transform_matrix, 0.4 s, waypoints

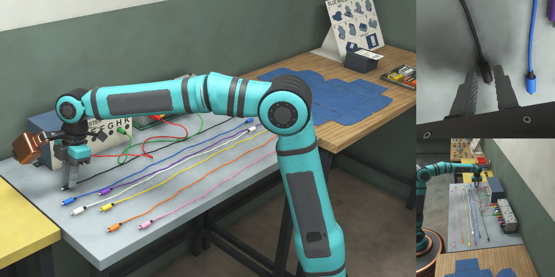R 770 245 25, 4 17 -99, -97 25 0, 22. Camera -126 1131 865, 41 -77 -49, -86 -50 6
matrix: -0.246 -0.968 0.039 0.770 -0.954 0.250 0.167 0.245 -0.171 0.004 -0.985 0.025; gripper: 0.022

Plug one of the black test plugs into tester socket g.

matrix: -0.246 -0.968 0.040 0.770 -0.954 0.250 0.167 0.246 -0.172 0.003 -0.985 0.015
